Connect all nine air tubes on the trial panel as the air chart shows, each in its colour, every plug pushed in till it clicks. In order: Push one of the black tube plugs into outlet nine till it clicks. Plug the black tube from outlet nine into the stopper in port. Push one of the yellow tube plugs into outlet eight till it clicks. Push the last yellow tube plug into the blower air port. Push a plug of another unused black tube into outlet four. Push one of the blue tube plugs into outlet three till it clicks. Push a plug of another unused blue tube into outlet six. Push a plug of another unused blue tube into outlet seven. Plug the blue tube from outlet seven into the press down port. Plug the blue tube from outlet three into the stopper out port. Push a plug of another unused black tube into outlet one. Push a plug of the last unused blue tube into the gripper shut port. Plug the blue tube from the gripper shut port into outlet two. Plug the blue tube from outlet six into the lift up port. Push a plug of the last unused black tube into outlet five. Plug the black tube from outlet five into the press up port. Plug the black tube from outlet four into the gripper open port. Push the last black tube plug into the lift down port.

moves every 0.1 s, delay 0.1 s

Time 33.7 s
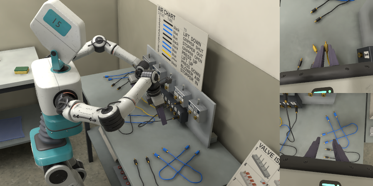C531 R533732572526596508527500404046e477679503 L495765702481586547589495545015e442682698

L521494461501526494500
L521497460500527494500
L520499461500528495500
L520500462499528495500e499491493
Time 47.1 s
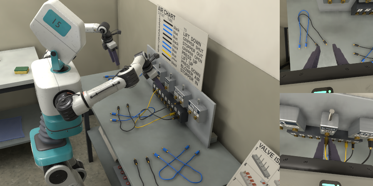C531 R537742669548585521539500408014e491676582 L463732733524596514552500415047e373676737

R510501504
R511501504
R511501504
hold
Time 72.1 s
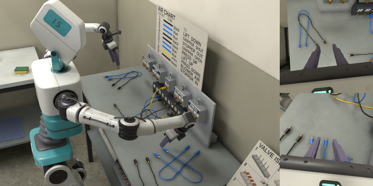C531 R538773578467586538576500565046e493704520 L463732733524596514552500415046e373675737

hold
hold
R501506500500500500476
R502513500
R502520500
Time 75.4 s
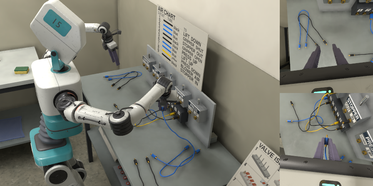C531 R534735606506586551599500488014e486689510 L463732733524596515552500415046e373675737

R493499550501526499500e511480526
R494501550501526500500
R494504550501526500500
R495508550501526500500
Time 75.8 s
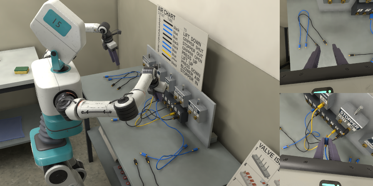C531 R530735628525585546587500451014e491680523 L463732733524596515552500415046e373675737

R496514549502525499500
R499522546502524499500
R503534538501523499500e506500560
R507545528501522500500e504510555
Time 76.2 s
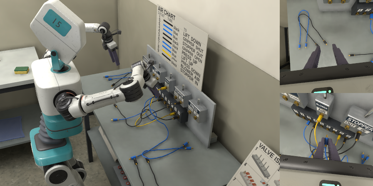C531 R528742649541585534564500423014e495674548 L463732733524596515552500415046e373675737

R512550517501519500500
R515551508500516500500
R518543505500510499500
R519532505500505499500
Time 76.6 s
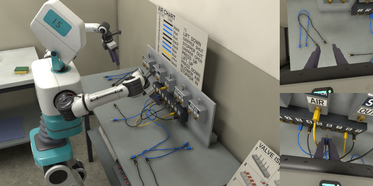C531 R533764657549584523542500409014e496681569 L463732733524596515552500415046e373675737

R516519504
R512508503
R507502502
hold
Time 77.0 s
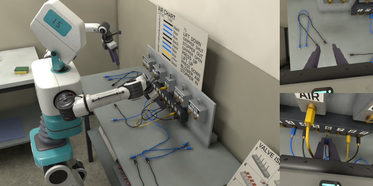C531 R539770659550584521540500408014e497688574 L463732733524596515552500415046e373675737

hold
hold
R502499500
R503499500500501500500
R504500501
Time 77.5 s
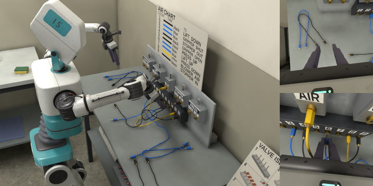C531 R540770659550584521540500408014e497689574 L463732733524596514552500415046e373675737

R505500502
R507500503
R508500503
R510500504
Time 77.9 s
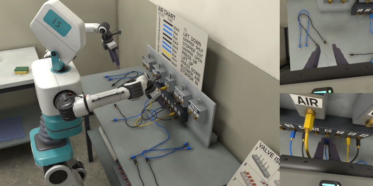C531 R542770660550584521539500408014e497689575 L463732733524596515552500415046e373675737

R511501504
R511501504
R511501504
hold
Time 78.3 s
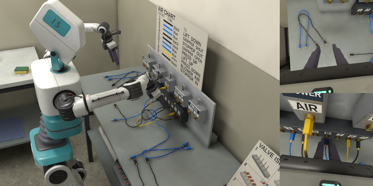C531 R544770661549585520539500408014e496690577 L462732733524596515552500415046e373675737

R507501502
R503501500
R499501499
R498501499
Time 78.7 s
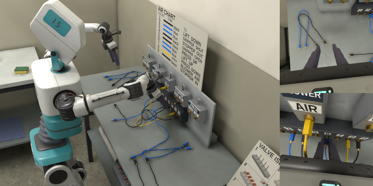C531 R544770661550584521539500408014e496690577 L463732733524596514552500415046e373675737

R498500499
hold
hold
R500500500500500500500
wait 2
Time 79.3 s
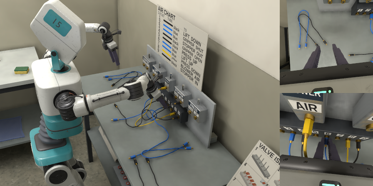C531 R544770661550584521539500408014e497690576 L463732733524596514552500415046e373675737

hold
R499500499500500500510
hold
R499500499500500501500
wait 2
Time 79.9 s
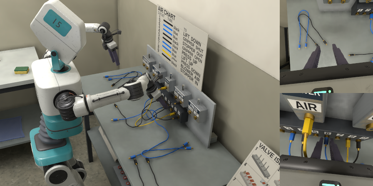C531 R543770660550584522539500408024e497690576 L463732733524596514552500415046e373675737

hold
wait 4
R498497500
R493489497
R488476495
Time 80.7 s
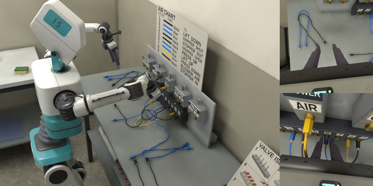C531 R543769660550584521539500408024e497690576 L463732733524596514552500415046e373675737

R484458494500501500500
R486444491499503500500
R495439485499504501500
R507445473499504501500
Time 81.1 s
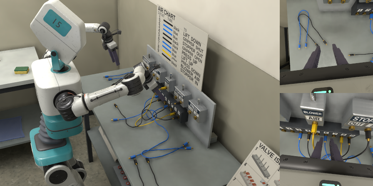C531 R537749657550584520537500407024e496680571 L463732733524596514552500415046e373675737

R518462456500505501500e497481464
R524479442500506502504e498489455
R526490437499506502500
R526496436499506501509
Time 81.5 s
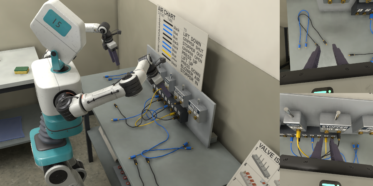C531 R546735636550585516529501404024e494672555 L463732733524596514552500415046e373675737

R526500436500507501500 L500500500
R527503436500507501505
R527507436499507501500e492509462
R526515438499507501505e492511467
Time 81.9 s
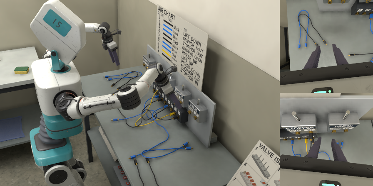C531 R558735608550586511520501402038e493675535 L463732733524596514552500415046e373675737

R524526444500506501500e493515471
R520539452500506501500
R514553465499505500500
R509558479499504500500
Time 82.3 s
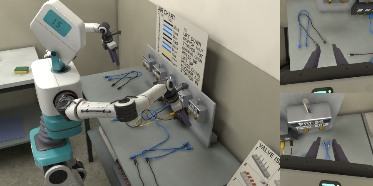C531 R568749586550587506511501401043e491681522 L463732733524596514552500415046e373675737

R504554491500504500500
R501544497500503500503
R500529501
R500516501
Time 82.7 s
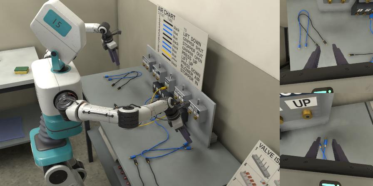C531 R570771582549587504506501400043e493691522 L463732733524596514552500415046e373675737

hold
R499501500
hold
R500500500
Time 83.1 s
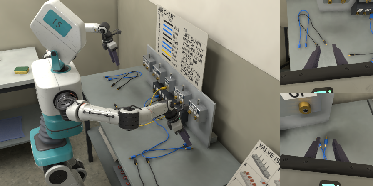C531 R570773582550587504506501400046e493692522 L463732733524596514552500415046e373675737

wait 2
R500501500500500500474
R501502500
R501505499e500498501
R501508499
R501510500500501500500
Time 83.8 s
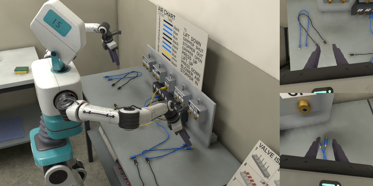C531 R570774582550587504506501400034e493692522 L463732733524596514552500415046e373675737

R500513500
R500515500
R500516499500501500500
R500512500
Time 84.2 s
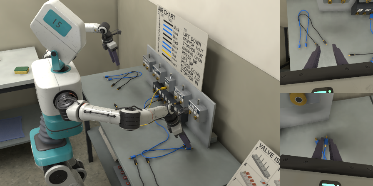C531 R570780582550587503505501400020e494694524 L463732733524596514552500415046e373675737

R500508500
R500504500
hold
hold
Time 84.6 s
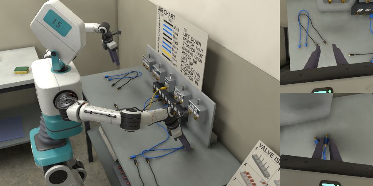C531 R570784582550587503505501400020e495696525 L463732733524596514552500415046e373675737

R500500500500500500479
hold
hold
hold
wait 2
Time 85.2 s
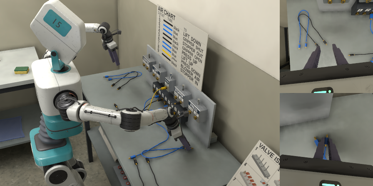C531 R570784582550587503505501400014e495696525 L463732733524596514552500415046e373675737

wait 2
R500490500
R500478500
R500461500500499500500
R499447501500497500500e492477491
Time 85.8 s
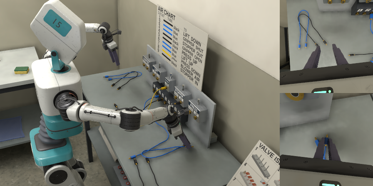C531 R570779582550587503505501400014e494694524 L463732733524596514552500415046e373675737

R496439505500496500500
R493439510500496500500
R488443519500495501500
R482449530500495501500
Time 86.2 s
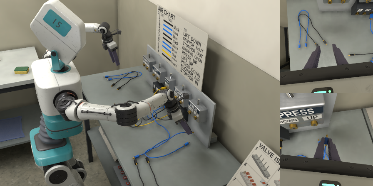C531 R569754584550586506510501401014e491685520 L463732733524596514552500415046e373675737

R475460541499494500500
R471471548499494500500e503480522
R468483551500494500500e504482526
R467492553500493500500e505486528
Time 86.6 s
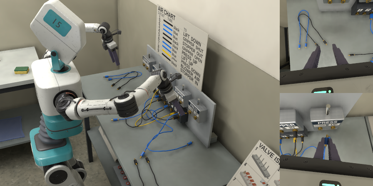C531 R558736600549587510519500402014e491676526 L463732733524596515552500415046e373675737

R467499555501493500500e506490532
R467504556501494501500
R469511555500494501500
R473519553500494500500
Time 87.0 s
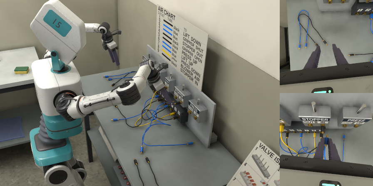C531 R543735623548587514528500404014e493671541 L463732733524596515552500415046e373675737

R482534545501494500500
R492546535501494500500e508518529
R504553522501495500500e508522521
R513553512501496500500
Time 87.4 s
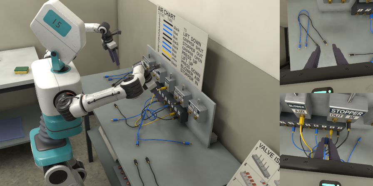C531 R534749643546587518536500407014e496676557 L463732733524596515552500415046e373675737

R518544507
R519532506
R516517505
R512506503
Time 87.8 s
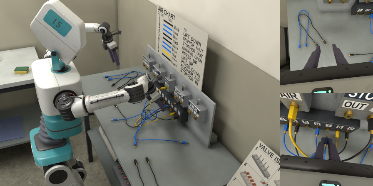C531 R540768648545587520539501408014e498686563 L463732733524596515552500415046e373675737

R507501501
hold
R501500500
hold
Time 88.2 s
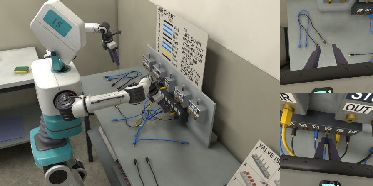C531 R543769649545587520540501408014e499688565 L463732733524596515552500415046e373675737

hold
hold
hold
R501500500500499500500
